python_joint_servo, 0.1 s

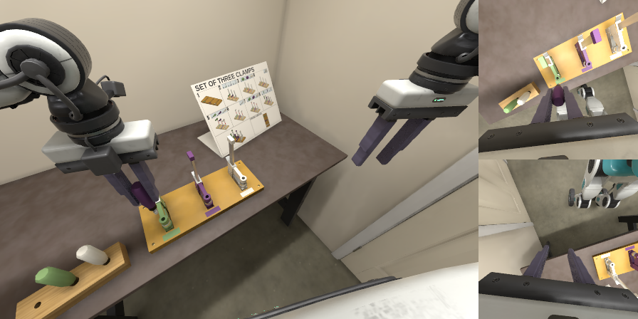R joints 112 80 -86 119 -74 110 -130, 339 -370 1068, 0 0 -100, 15 99 0, 50. L joints 102 38 -85 115 -76 99 80, 378 136 1028, -2 2 -100, 4 -100 -2, 27. Torso joints 366. Base. Camera 149 -18 1336, 68 -15 -72, -22 -97 0
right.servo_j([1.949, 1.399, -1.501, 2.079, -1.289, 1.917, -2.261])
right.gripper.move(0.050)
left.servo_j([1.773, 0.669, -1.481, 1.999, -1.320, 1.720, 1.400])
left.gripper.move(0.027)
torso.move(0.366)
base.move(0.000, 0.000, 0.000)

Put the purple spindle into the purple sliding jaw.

right.servo_j([1.949, 1.401, -1.501, 2.078, -1.288, 1.916, -2.263])
left.servo_j([1.762, 0.486, -1.517, 1.849, -1.361, 1.664, 1.702])
left.gripper.move(0.000)
